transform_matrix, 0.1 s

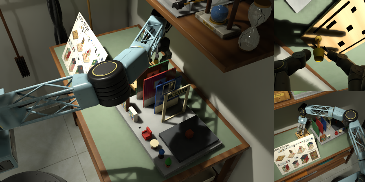R 897 240 114, 8 20 -98, -85 53 4, 36, tips 0 -31 176, 30 112 167, 0 28 178, -30 110 168. Base. Camera 374 -699 973, 28 64 -71, 92 -40 0
matrix: -0.527 -0.846 0.084 0.897 -0.822 0.533 0.201 0.240 -0.215 0.037 -0.976 0.114; gripper: 0.036; thumb: 0.000 -0.031 0.176; index: 0.030 0.112 0.167; middle: 0.000 0.028 0.178; ring: -0.030 0.110 0.168
base: 0.000 0.000 0.000

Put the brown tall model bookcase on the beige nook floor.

matrix: -0.527 -0.846 0.084 0.897 -0.822 0.533 0.201 0.240 -0.215 0.037 -0.976 0.133; gripper: 0.037; thumb: 0.000 -0.032 0.176; index: 0.030 0.123 0.158; middle: 0.000 0.030 0.178; ring: -0.030 0.123 0.158
